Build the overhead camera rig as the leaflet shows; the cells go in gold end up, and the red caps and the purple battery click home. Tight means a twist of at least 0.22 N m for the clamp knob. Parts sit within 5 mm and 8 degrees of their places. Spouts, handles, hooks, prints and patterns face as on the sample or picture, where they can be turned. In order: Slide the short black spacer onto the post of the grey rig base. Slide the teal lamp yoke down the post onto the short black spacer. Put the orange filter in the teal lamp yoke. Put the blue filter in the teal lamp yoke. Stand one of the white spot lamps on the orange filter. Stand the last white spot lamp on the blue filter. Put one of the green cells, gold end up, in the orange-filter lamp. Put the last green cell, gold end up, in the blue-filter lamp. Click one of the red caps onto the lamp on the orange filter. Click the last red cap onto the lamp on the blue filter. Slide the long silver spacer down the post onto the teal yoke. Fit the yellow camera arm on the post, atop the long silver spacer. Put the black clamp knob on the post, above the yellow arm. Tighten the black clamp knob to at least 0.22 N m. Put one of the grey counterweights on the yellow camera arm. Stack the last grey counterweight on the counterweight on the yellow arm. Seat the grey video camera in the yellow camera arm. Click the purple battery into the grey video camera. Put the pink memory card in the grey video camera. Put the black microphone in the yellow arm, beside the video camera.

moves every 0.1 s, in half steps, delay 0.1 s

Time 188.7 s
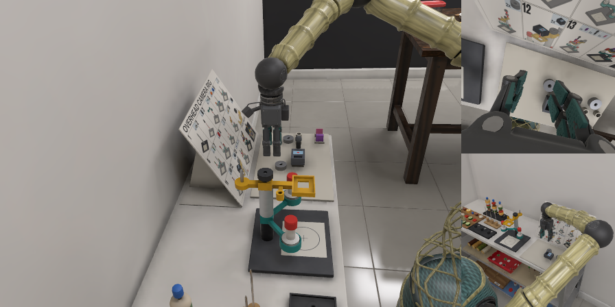C533 R523657501499600499506501600052e601567589

R517560530500482500500
R506548509
R503528502503498500500
R501510498
R501502498500500500500
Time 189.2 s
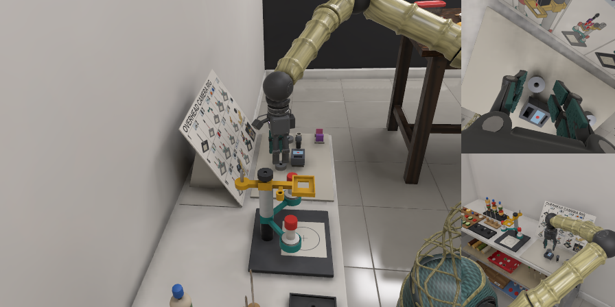C533 R526668507499600499492501600052e601572593

hold
hold
hold
hold
hold
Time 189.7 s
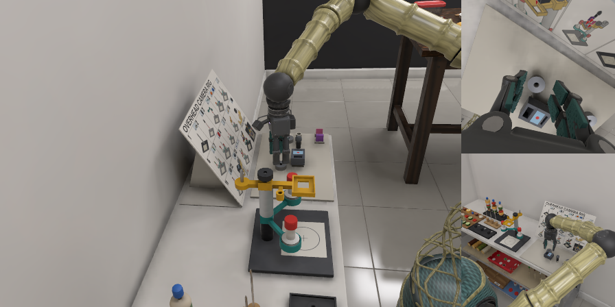C533 R526668507499600499493501600052e601572593

hold
R498498499
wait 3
R504508498500502500500
R505518496
R508528496502502501500
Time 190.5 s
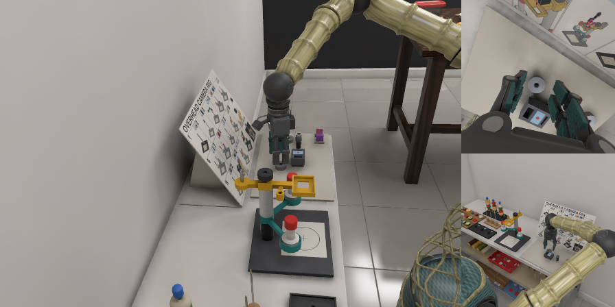C533 R527669506499600499493501600052e601573593

R507534498502504501500
R504528498
R501516498
R500506500
hold
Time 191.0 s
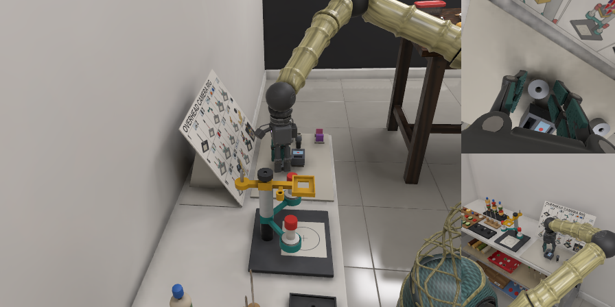C533 R527676506499600499495501600052e599575592

R500500500500500500478
hold
hold
hold
hold
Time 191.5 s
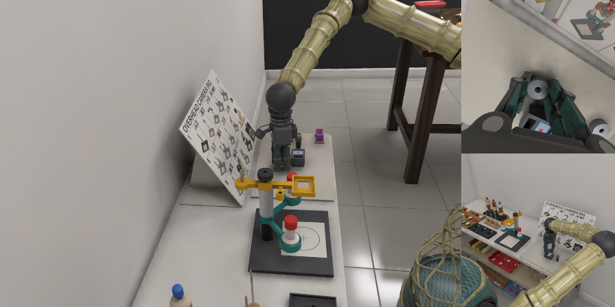C533 R527676506499600499495501600036e599575592

R501498498500500500492
hold
R500498500
hold
R500496500
R501486498
R498470496
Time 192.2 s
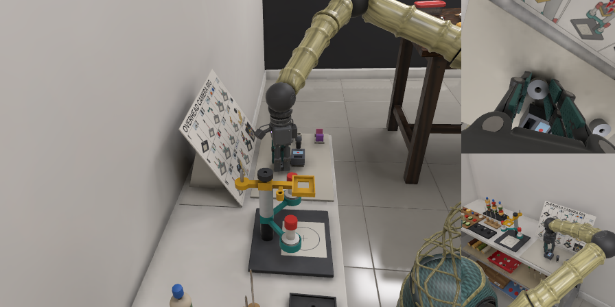C533 R527676506499600499495501600036e600574592

R494444485
R489426469
R480422444
R473430427
R469438419
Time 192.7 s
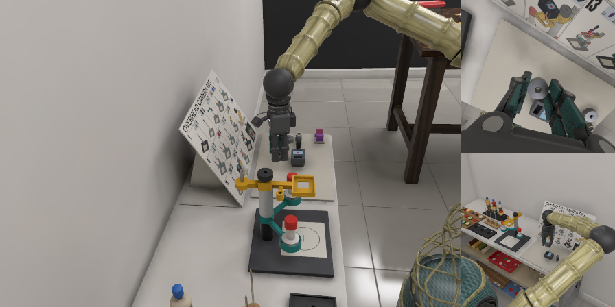C533 R524659498499600499495501600036e598567584

R467438417
R467438417
R469438419
R469440419
R469440419
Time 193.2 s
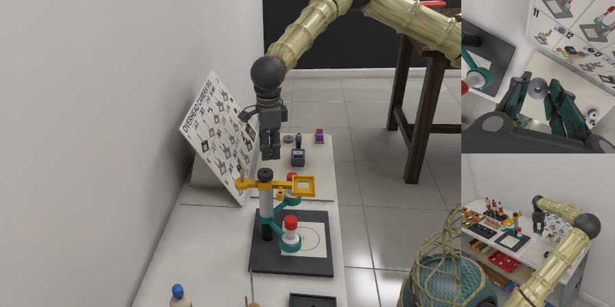C533 R515643476500600499495501600036e591562564

R466440419
R467440417
R469440419500500503500
R470438417
R469438419
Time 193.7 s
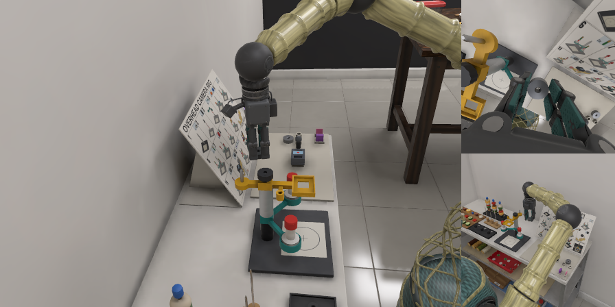C533 R506627454499600499495501600036e587559541

R468442420
R471446423499500502500
R475458431
R480488447
R487516465
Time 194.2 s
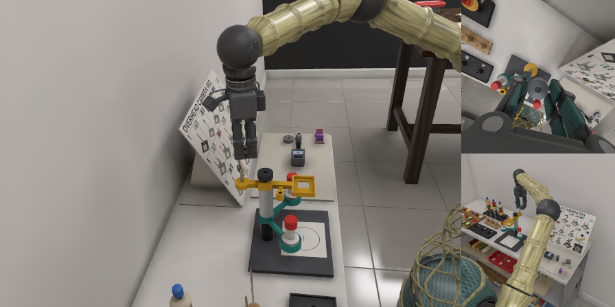C533 R499613434499600499495501600036e585561517

R492526484
R498520496
hold
hold
R501500498
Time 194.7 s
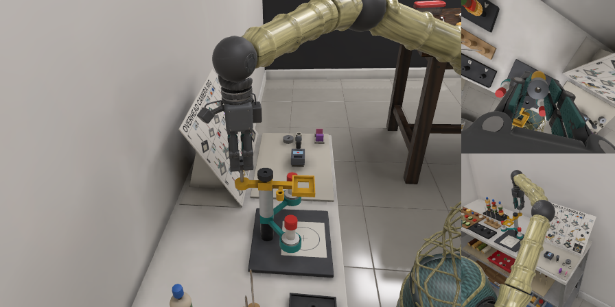C533 R497618431498600499495501600036e584564516

hold
hold
hold
R500510503
R500522503
R499528502
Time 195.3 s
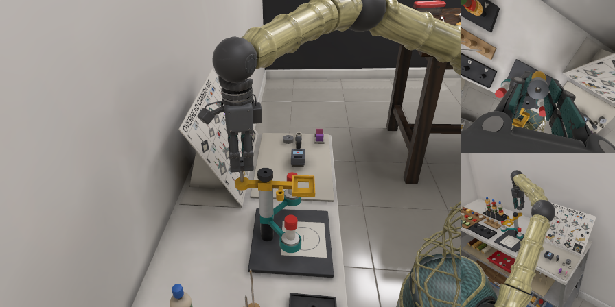C533 R497620431498600499495501600036e583564516

R500526500
R500530500
R500536500
R500530500
R500518500
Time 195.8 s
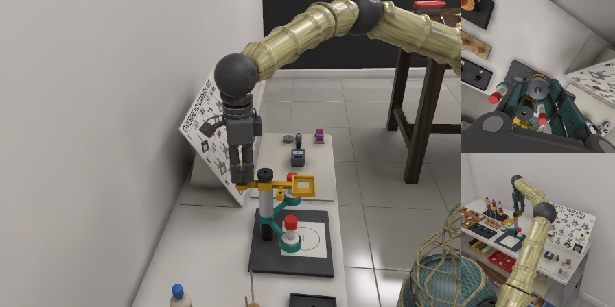C533 R497629431498600499495501600036e582568517

R502506501
hold
hold
R500500500
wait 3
R500500500500500500513
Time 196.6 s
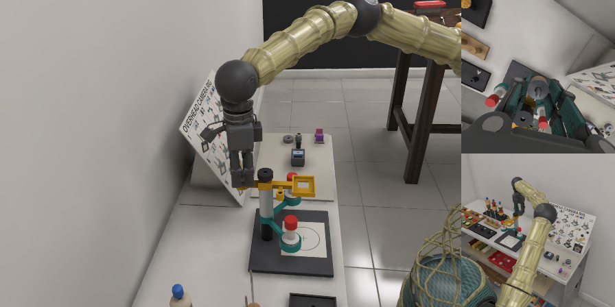C533 R497630431498600499495501600036e581568518

hold
hold
hold
hold
hold
R501486498
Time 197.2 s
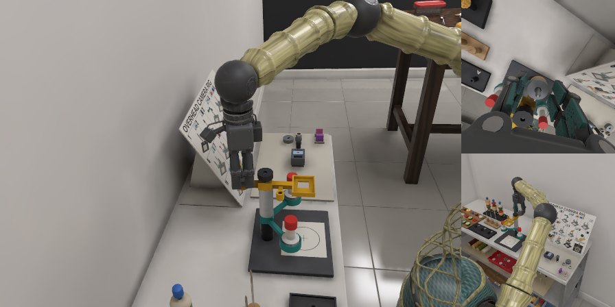C533 R497630431498600499495501600049e581568518

R502470501500500500503
R506446509
R509434522
R515446546
R524476568501502498500
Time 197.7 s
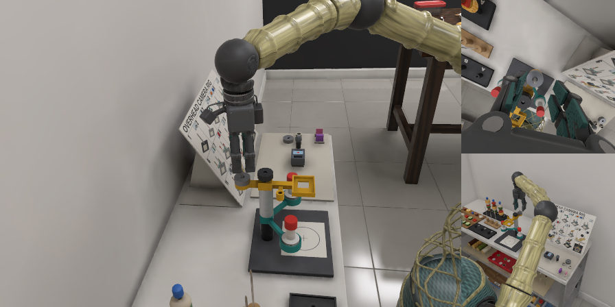C533 R499617436498600499495501600052e584562522

R530508586500504497500
R533528593498504499500
R533538595500504500500
R533538595501504498500
R534538594500504497500
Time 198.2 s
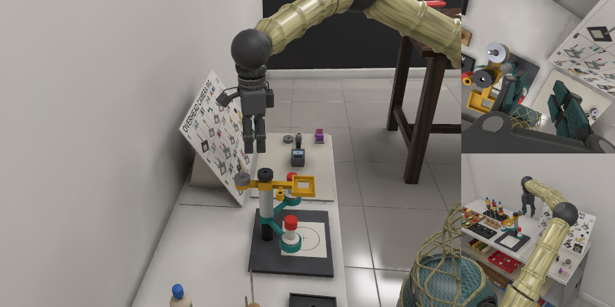C533 R507624460498600499499501600052e589558549

R534538594500504497500
R534538594501504498500
R534536594501506498500
R534538594
R533538595501504498500
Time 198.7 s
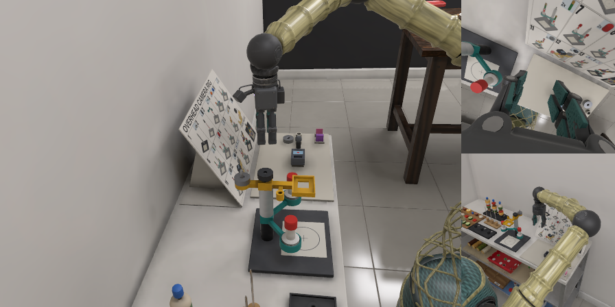C533 R517634485499600499503501600052e597558574

R534538594501504498500
R534538594501506498500
R534536594
R533536593500504500500
R533538593500506500500
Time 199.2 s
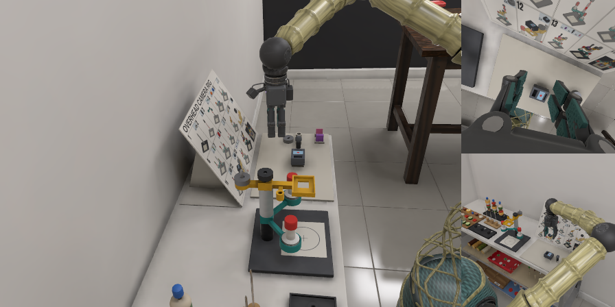C533 R526645511499600499507501600052e608562595

R534538594
R534536594500504497500
R534538594501504498500
R533540593501504498500
R532544584
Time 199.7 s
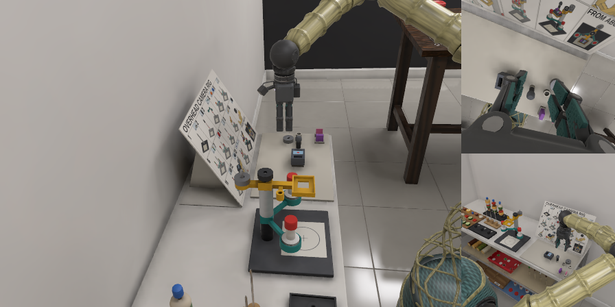C533 R535655536499600499511501599052e622567614

R524554564500502500500
R514560541
R507548520
R502526504
R501508498
